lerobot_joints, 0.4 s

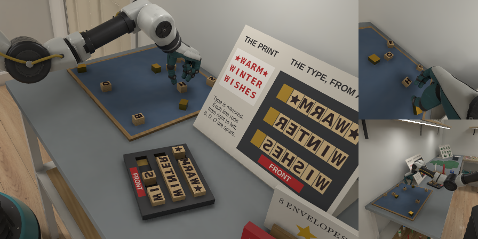R joints 50 24 60 22 -72 -6, 648 -444 77, 0 1 -100, 100 -10 -1, 28, tips 15 25 125, 24 68 126, 6 68 125, -10 40 66, -22 40 60. Torso joints 312. Base. Camera -36 -1089 635, 58 54 -60, 71 -70 6
{"j1.pos": 49.6, "j2.pos": 23.9, "j3.pos": 60.3, "j4.pos": 21.6, "j5.pos": -71.6, "j6.pos": -6.4, "grip.pos": 29, "thumb_x.pos": 15.1, "thumb_y.pos": 25.5, "thumb_z.pos": 124.6, "index_x.pos": 23.7, "index_y.pos": 68.2, "index_z.pos": 125.7, "middle_x.pos": 5.7, "middle_y.pos": 68.2, "middle_z.pos": 125.3, "ring_x.pos": -10.0, "ring_y.pos": 40.3, "ring_z.pos": 65.7, "little_x.pos": -21.6, "little_y.pos": 39.5, "little_z.pos": 59.6, "t1.pos": 312.5, "forward.pos": 0.0, "left.pos": 0.0, "turn_left.pos": 0.0}

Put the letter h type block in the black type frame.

{"j1.pos": 55.4, "j2.pos": 18.2, "j3.pos": 50.2, "j4.pos": 7.5, "j5.pos": -66.3, "j6.pos": 6.2, "grip.pos": 29, "thumb_x.pos": 15.2, "thumb_y.pos": 25.3, "thumb_z.pos": 124.6, "index_x.pos": 23.9, "index_y.pos": 67.5, "index_z.pos": 125.8, "middle_x.pos": 5.7, "middle_y.pos": 68.2, "middle_z.pos": 125.3, "ring_x.pos": -10.0, "ring_y.pos": 40.5, "ring_z.pos": 65.7, "little_x.pos": -21.4, "little_y.pos": 39.5, "little_z.pos": 59.6, "t1.pos": 312.5, "forward.pos": 0.0, "left.pos": -0.1, "turn_left.pos": 0.0}
